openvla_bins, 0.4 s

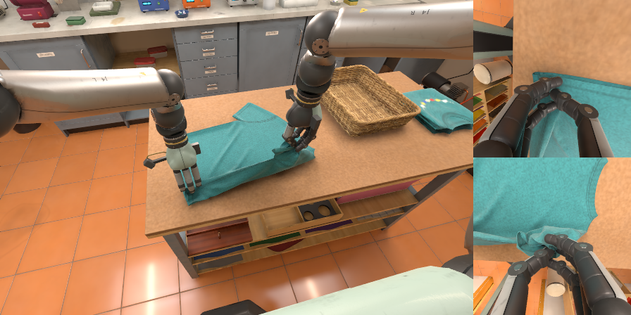R 176 -45 655, 1 65 76, 92 -30 24, 0, tips 0 -5 146, 23 -3 144, 0 13 150, -23 -5 143. L -138 85 655, 12 84 54, -36 -47 81, 0, tips 0 6 144, 23 6 143, 0 -11 149, -23 4 143. Base. Camera 588, 0 -65 -76

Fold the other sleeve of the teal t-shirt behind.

126 126 132 126 129 127 0 128 128 128 128 128 128 128 128 128 128 128 128 128 128 128 128 128 128 0 128 128 128 128 128 128 128 128 128 128 128 128 128 128 128
